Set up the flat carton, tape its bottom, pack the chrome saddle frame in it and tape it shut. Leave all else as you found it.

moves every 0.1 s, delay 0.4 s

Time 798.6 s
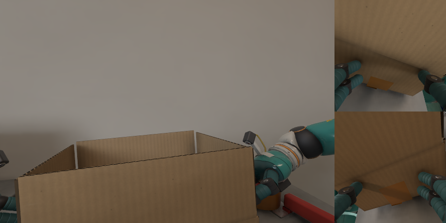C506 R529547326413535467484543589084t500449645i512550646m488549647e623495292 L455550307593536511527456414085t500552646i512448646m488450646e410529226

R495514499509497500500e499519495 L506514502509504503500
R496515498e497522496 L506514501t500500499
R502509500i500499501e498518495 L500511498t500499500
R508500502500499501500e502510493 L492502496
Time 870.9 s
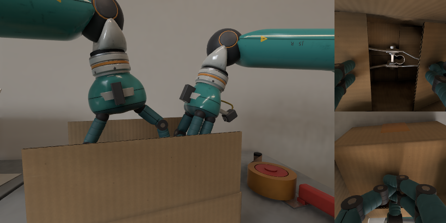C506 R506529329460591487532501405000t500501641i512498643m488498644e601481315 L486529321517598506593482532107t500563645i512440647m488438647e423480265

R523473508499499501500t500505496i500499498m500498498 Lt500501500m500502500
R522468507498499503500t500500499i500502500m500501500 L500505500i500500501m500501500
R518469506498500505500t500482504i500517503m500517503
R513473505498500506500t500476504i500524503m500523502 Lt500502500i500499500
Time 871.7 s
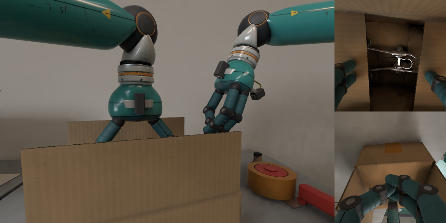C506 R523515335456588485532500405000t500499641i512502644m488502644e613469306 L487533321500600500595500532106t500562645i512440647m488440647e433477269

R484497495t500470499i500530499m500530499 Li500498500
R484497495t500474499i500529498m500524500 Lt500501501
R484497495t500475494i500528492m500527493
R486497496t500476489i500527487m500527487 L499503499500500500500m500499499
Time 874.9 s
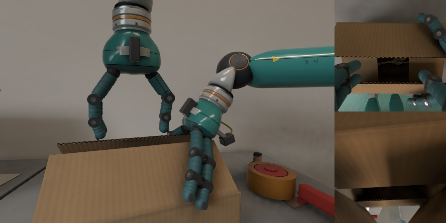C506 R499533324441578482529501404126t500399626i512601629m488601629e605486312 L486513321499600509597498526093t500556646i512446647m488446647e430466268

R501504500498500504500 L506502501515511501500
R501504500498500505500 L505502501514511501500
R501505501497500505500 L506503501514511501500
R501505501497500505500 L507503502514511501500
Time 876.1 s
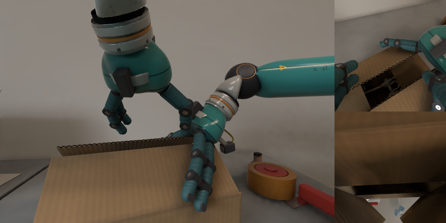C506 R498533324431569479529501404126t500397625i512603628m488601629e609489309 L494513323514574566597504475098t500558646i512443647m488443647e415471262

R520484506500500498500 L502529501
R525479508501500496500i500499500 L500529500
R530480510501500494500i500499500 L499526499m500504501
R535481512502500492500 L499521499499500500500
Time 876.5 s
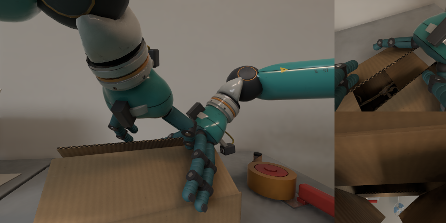C506 R499533324430568478530501405126t500398625i512603628m488601629e609490309 L497519324519567572595507468098t500558646i512443647m488443647e413477261

R532484511502500493500i500503498 L499517500m500505501
R518491507
R505498502 L499509500m500505501
L499508500m500506501
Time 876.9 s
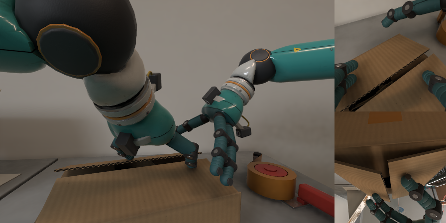C506 R509525327434572479530500405126t500399626i512600630m488601629e615479305 L497528324519566573595508468099t500558645i512443647m488440646e414483261

hold
Lm500506501
R506500503t500506506i500492505m500492505 Lm500507501
R521498508t500512511i500486509m500487509
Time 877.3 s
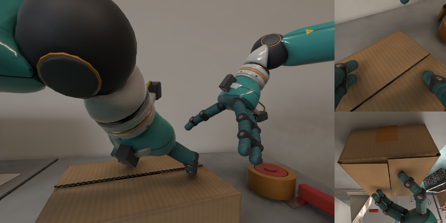C506 R518521330438576481530500404126t500399626i512602628m488601629e618472302 L497530324519566573595508468099t500558645i512443647m488441646e414485261

R534495511i500487508m500487508 Lt500499500
R538494512t500513510i500488508m500489507 Lm500507502
R532495510t500513509i500489507m500490506 Lm500508502
R517498506t500513508i500488508m500488508
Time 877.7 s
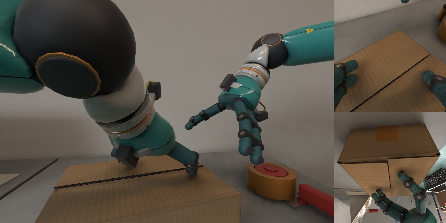C506 R519521330438576481530500405126t500400627i512601629m488600630e618471301 L497530324519566573595507468099t500559645i512443647m488441646e414485261

Rt500513506i500488507m500489507
R500501501t500511503i500488505m500488505 Lm500509501
Ri500488502m500487502
Ri500489501m500489501
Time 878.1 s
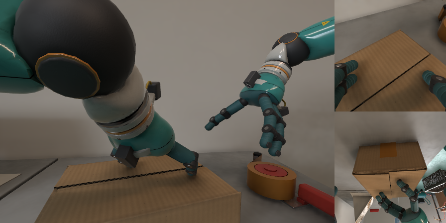C506 R534519335438576481530501404126t500415640i512585640m488585640e621457294 L497530324519566573595507469099t500558645i512443647m488441646e414485261

Ri500488500m500489500
Rt500503500i500488500m500489500 Lt500498501m500509502
R501501501501498499500t500510500i500488500m500489500
R504503502505495498500t500510500i500488500m500489500
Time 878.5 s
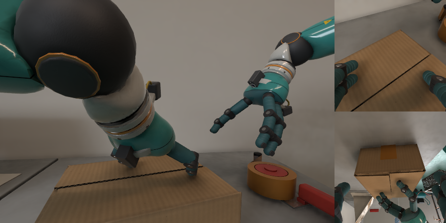C506 R535519335438576481530501405124t500430646i512571647m488570647e621456294 L497530324519566573595507469099t500559645i512443647m488442646e414485261

R509506503510490496500t500510500i500488500m500489500 Lm500509501
R513508504514485494500t500508500i500488500m500489500
R517509506518480493500t500508500i500495500m500491500
R522508509521475492500t500509500i500495500m500496500
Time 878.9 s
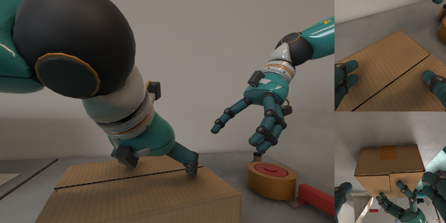C506 R535519335439577481531501405105t500434646i512556647m488556647e621457294 L497530324519566573595507468099t500559645i512443647m488442647e414485261

R527508511523471490500t500509500m500497500e498486495
R531507512523469488500t500510500e499485493 Lt500497500
R533505512522469487500t500503500i500496500m500495500e500486491
R534503513520468486500t500513498i500487498m500486498e504493490 Lm500508500
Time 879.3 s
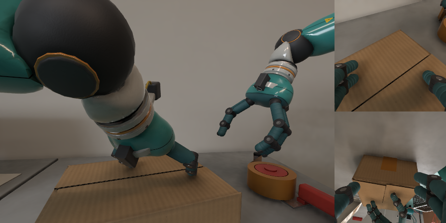C506 R540522337449585486551517415081t500446646i512543647m488544647e621455293 L497530324519566573595507468098t500559646i512443647m488443647e414485260

R536500513520466485500t500500499i500499500m500499500e506497489
R537497514518467484500t500501500i500504500m500503500e507495487
R533499511515470485500i500507501e505496489
R528499509511475487500m500504500e505497490 Lm500506501
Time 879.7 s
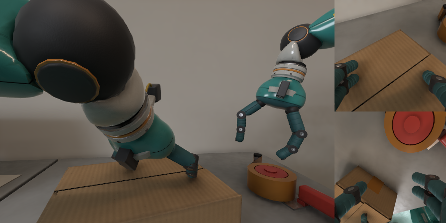C506 R553526342467595498584528453067t500456646i512540647m488541647e620449290 L497531324520566573594507468098t500558645i512443647m488443647e414486260

R521498507508481490500e504498492 Lt500497501
R515499505505486492500m500501500e503499494 Lm500505501
R509500503503492495500e501500497
Lm500505501
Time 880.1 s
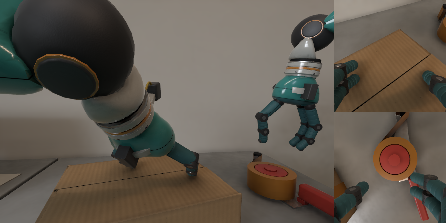C506 R567525347484598511599516497063t500458645i512538646m488538647e623447285 L497531324520566573594507468097t500558645i512443647m488445646e414486260

hold
R500501500500500500500 Lm500504501
hold
Rt500502500i500498500m500498500
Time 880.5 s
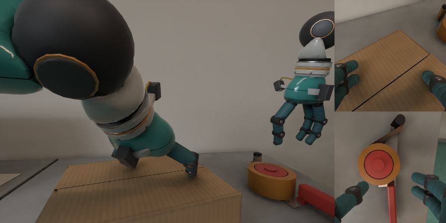C506 R575524350495598520597500525065t500458646i512540647m488540647e624446283 L497530324520566573594507468097t500558646i512443647m488445646e414486260

R502511493t500505500i500495500m500495500 Lm500503501
R504524482 Lt500498501
R506532474500499500500t500505500i500495500m500495500
R506534473t500502500i500498500m500498500 Lm500503501
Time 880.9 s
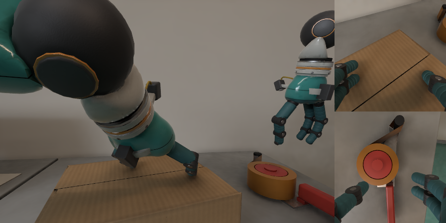C506 R576524350495598520597500525065t500458646i512540647m488540647e624446282 L497530324520566573594507468097t500558646i512443647m488445647e414485260

R505532476 Lt500499500
R504530480t500503500i500498500m500498500 Lm500502501
R503526487t500501500i500499500m500499500 Lm500502500
R501524494t500503499i500497499m500498499
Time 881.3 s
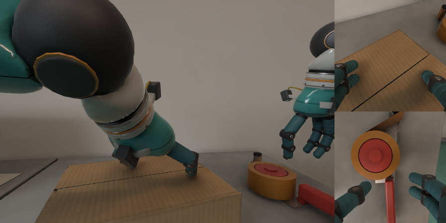C506 R577533343495598520597500526056t500463646i512536647m488536647e625444280 L497530324520566573594507468096t500557646i512443647m488444647e414486260

R500522499t500501500i500499500m500499500 Lt500500499m500501500
R500521500499500500500
R500514500t500499500 Lm500501500
R500506500 Lt500500501
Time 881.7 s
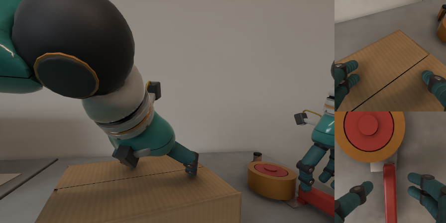C506 R579546334495598520597500526052t500465646i512534647m488534647e625444280 L497530324520566573594507468096t500557646i512443647m488444647e414486260

Lt500500501
R500500501t500502500i500498500m500498500
Rt500505500i500495500m500495500 Lm500500501
Ri500495500m500495500 Lm500499500
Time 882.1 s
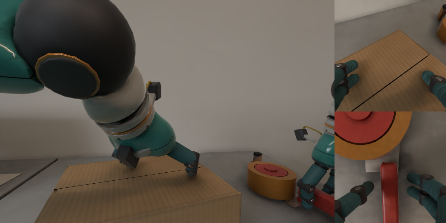C506 R579554334495598520597500526050t500466646i512533647m488533647e624448284 L497530324520566573595507468097t500558645i512443647m488444647e414486260

Rt500505500i500495500m500495500
Rt500505500i500495500m500495500 Lt500501500
Rt500505500i500494500m500495500
Rt500505500i500495500m500495500 Lm500499500
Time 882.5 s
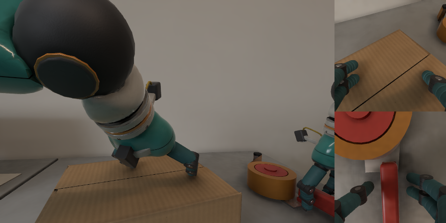C506 R579554334495598520597500526049t500467645i512532647m488532647e624448285 L497530324520566573594507468097t500558645i512443647m488444647e414485260

Rt500505500i500495500m500495500
Rt500505500i500495500m500495500
Rt500505500i500495500m500495500 Lm500498500
Rt500505500i500494500m500495500 Lt500502500
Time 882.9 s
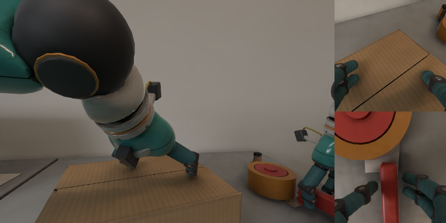C506 R579554334495598520597500526035t500474646i512525647m488526647e624448285 L497530324520566573594507468097t500557646i512443647m488444647e414486260

Rt500505500i500494500m500495500
Rt500500499i500494500m500495500
Rt500502499i500498499m500499499 Lm500497500
Rt500506498i500496498m500497499
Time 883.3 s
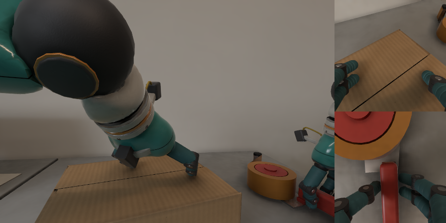C506 R579554334495598520597500526024t500479645i512520647m488521647e624448285 L497530324520566573594507468097t500557645i512443647m488444647e414486260

Rt500510497i500495497m500496498
Rt500511496i500493497m500494498
Rt500510497 Lm500496500
Lt500503500
Rt500509497
hold
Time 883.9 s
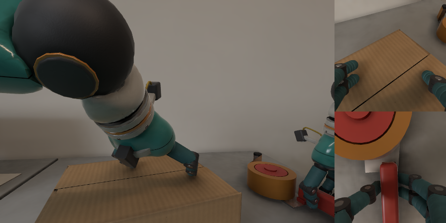C506 R579554334495598520597500526018t500481645i512517647m488517647e624448285 L497530324520566573594507468097t500558646i512443647m488444647e414486260

hold
R500490502502500501500
R499476504504500501500
R498467505506500502500e504485478
R498465506506500502500e505486477
R498466508507500502500e503488479
R497467511507500502500
R496469513507500502500i500496499m500493498
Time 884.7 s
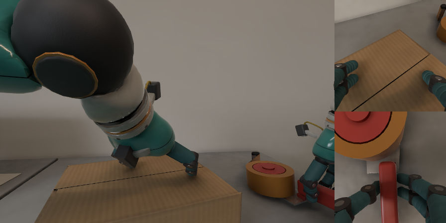C506 R579551334494597522597500526018t500482646i512516647m488517646e624445281 L497530324520566573594507468098t500558646i512443647m488443647e413485260

R496470517507500502500
R495472519507500503500
R495473521508500503500
R495475523508500502500 Lm500498500
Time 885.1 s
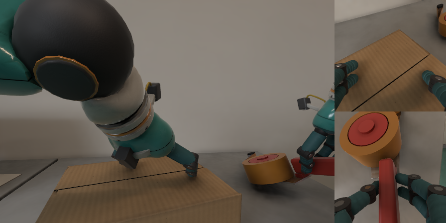C506 R578535338492594532597500526018t500481646i512515646m488518646e626440273 L497531324520566573594507468098t500558646i512443647m488443647e414486260

R494476525508500502500
R493479526507500502500 Lm500498499
R493481527507500502500 Lt500503499
R495487519506500502500 Lm500499499
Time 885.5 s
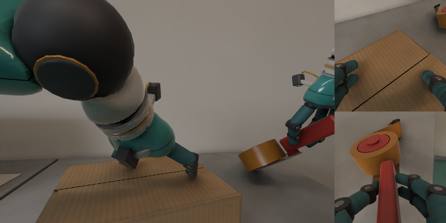C506 R576524345489591541597500526018t500481646i512515646m488518646e626438269 L497531324520566573594507468098t500558646i512443647m488443647e414486260

R498495508
Lm500499500
hold
Rt500511496m500491498 Lm500499501
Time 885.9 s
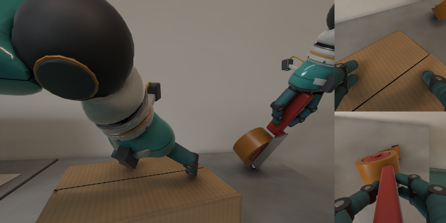C506 R573513357486585552596499526018t500481646i512515646m488518646e626440272 L497531324520566573594507468098t500558646i512443647m488442646e414486260

Rt500520491i500489496m500484495
Rt500530483i500480491m500476489 Lt500502501
Rt500533481i500477490m500473488
R500499501t500533481
R499488507495500499500m500473488 Lt500502500
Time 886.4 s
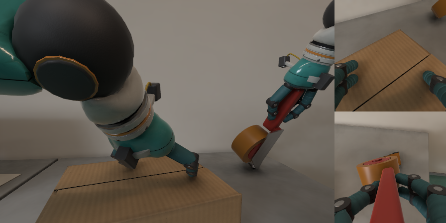C506 R573511359486583554597500526018t500481646i512515646m488518647e626440272 L497531324520566573594507468099t500559645i512443647m488443646e414486260

R498473514489500497500
R494464517485500496500i500477489
R490460516483501496500
R483462509484500499500
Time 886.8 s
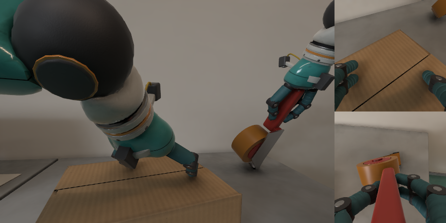C506 R573511359486583554597500526016t500483645i512514646m488517646e626440272 L497531324520566573594507468098t500558646i512443647m488443647e414486260

R476466500486499503500
R471468494487499505500
R466469490487499505500
R464470489488499506500e474506530
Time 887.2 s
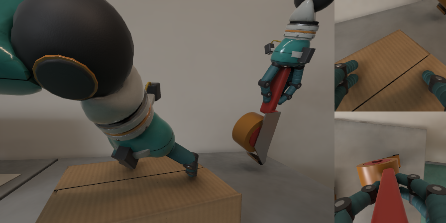C506 R570498364491593535597500526016t500483645i512514647m488517646e623447286 L497531324520566573594507468098t500558646i512443647m488443647e414486260

R463470489488500506500e472502527
R462472490488500506500e469500526
R461476491488499506500
R459482492491499505500e470496520 Lt500502499m500500499
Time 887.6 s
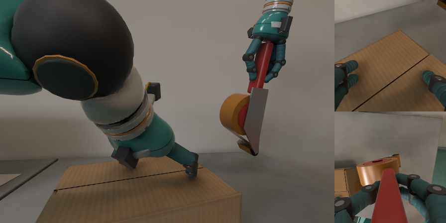C506 R560486362486597517596509527016t500483645i512514647m488517646e614453301 L497531324520566573594507468098t500558646i512443647m488443647e414486260

R456488493e472493516 Lm500500499
R454493494e473489513 Lm500500499
R452497496e469491513 Lm500500501
R452496497e468494512
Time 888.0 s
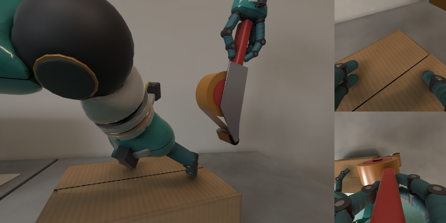C506 R542472356477597497594523525016t500483645i512514646m488517646e601454312 L497531324520566573594507468098t500558646i512443647m488443647e414486260

R451498497e465497512
R451499497e464496510
R451498496 Lt500501501
R452498495
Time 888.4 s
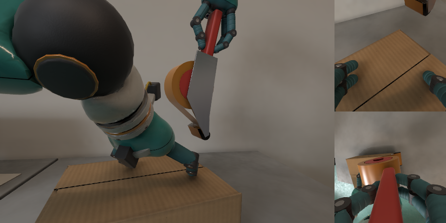C506 R522468353475597493594526525016t500483645i512514646m488517646e588450318 L497531324520566573594507468099t500559645i512443647m488443646e414486260

R453499493
R455499488501500500500 Lm500501500
R458499482
R462500475501500499500 Lt500501500
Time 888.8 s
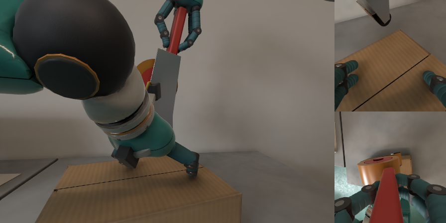C506 R501468351475597493593526525016t500483645i512514646m488517646e572448322 L497531324520566573594507468098t500559645i512443647m488443647e414486260

R465501470501500498500
R466501466
R466500465500500499500
R467500465500500498500
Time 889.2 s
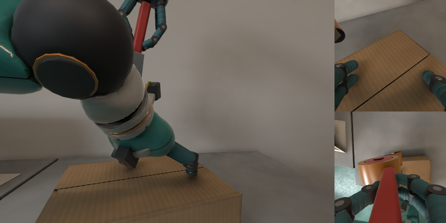C506 R481468345476597494594525525016t500483645i512514646m488517646e556447323 L497531324520566573594507468098t500559646i512443647m488443647e414486260

R466500465501500498500 Lm500501501
R466501465501500498500
R466501465
R466501465500500499500
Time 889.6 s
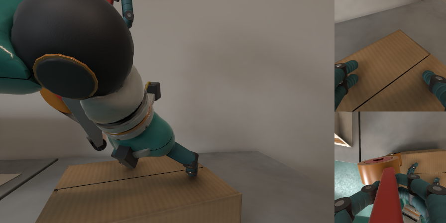C506 R466469331480598495595521525016t500483645i512514646m488516646e544445322 L497531324520566573594507468098t500559646i512443647m488443646e414486260

R467500465501500498500 Lt500500499
R477500476 Lt500500499
R490499490 Lt500500499m500501500
Lt500500501
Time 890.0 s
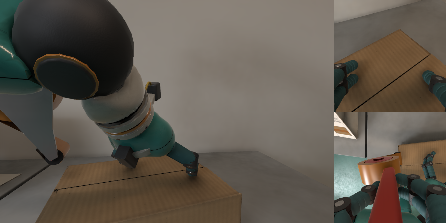C506 R451470315484599496595517525016t500483645i512514646m488516646e529442317 L497531324520566573594507468098t500558646i512443647m488443647e414486260

hold
R500500500 Lm500502500
R498510497500498498500
R495523492501495494500
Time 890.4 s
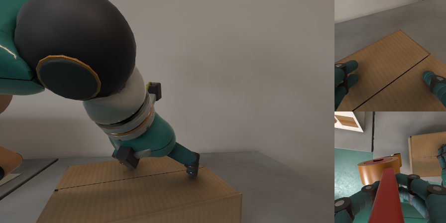C506 R441470305486599497596514525016t500483645i512514646m488516646e519441311 L497531324520566573595507468098t500559645i512443647m488443647e414486261

R496533493501495493500
R499535497501498495500
R502536501501500497500e501513506
R503533501501500497500 Lt500499500
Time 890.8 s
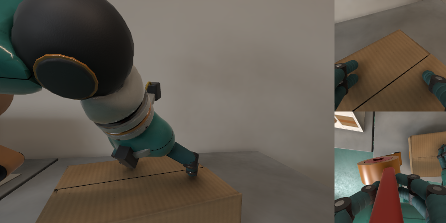C506 R441472304487599497596513526015t500483645i512514646m488516646e518441311 L497531324520566573594507468098t500558646i512443647m488443647e414486260

R507522502502500494500
R511509504503500491500
R514500506503500490500e495487493 Lm500502501
R514498506503500490500e497484492
